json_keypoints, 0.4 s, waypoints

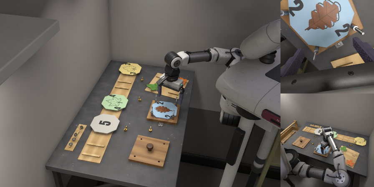R 572 47 67, 0 -1 -100, 97 25 0, 110. Base. Camera -222 960 987, 60 -53 -60, -66 -75 1
{"arm": {"points": [571.5, 47.8, 186.8, 509.1, 30.6, 66.6, 634.8, 63.7, 66.9]}, "base": [0.0, 0.0, 0.000]}

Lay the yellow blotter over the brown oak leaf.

{"arm": {"points": [622.7, 35.0, 219.8, 558.2, 32.7, 99.6, 688.2, 35.9, 100.1]}}
